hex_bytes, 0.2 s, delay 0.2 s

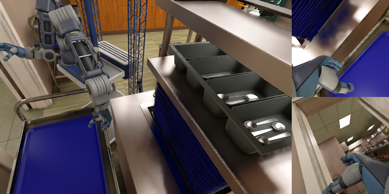R -667 389 639, -29 -12 -95, -86 -41 31, 81, tips 13 -10 103, 18 89 104, 3 90 105, -11 90 102. L -177 582 390, -58 77 -27, -72 -64 -28, 50, tips 13 -8 104, 18 -70 105, 3 -71 105, -10 -71 102. Camera 1551, 5 70 71, 100 -7 0

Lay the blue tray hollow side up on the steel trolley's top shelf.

done
